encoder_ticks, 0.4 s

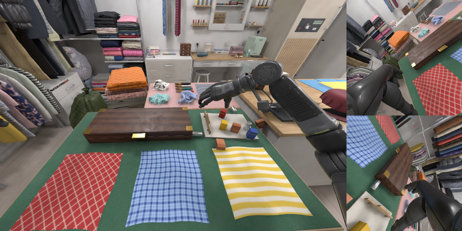R joints 84 47 -48 92 90 -77 -54, 594 -213 968, 45 -4 -89, 11 99 1, 96, tips 15 -12 123, 21 106 124, 4 106 125, -13 107 122, -28 104 102. L joints 15 88 48 123 98 -105 33, 332 394 1076, 0 0 -100, -100 0 0, 72, tips 15 12 123, 15 -106 124, 6 -44 74, -10 -40 66, -21 -39 60. Torso joints 179. Base. Head -3 30. Camera 169 -4 1270, 77 -4 -64, -5 -100 1
3003,2588,1505,3091,3072,1178,1439,96,15,-12,123,21,106,124,4,106,125,-13,107,122,-28,104,102,2220,3050,2599,3450,3164,854,2424,72,15,12,123,15,-106,124,6,-44,74,-10,-40,66,-21,-39,60,179,0,0,2048,2015,2390

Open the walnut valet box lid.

3000,2590,1510,3086,3085,1153,1436,96,15,-12,123,21,106,124,4,106,125,-13,107,122,-28,104,102,2220,3050,2599,3450,3164,854,2424,72,15,12,123,16,-106,124,6,-44,74,-10,-40,66,-21,-39,60,179,0,0,2048,2015,2390
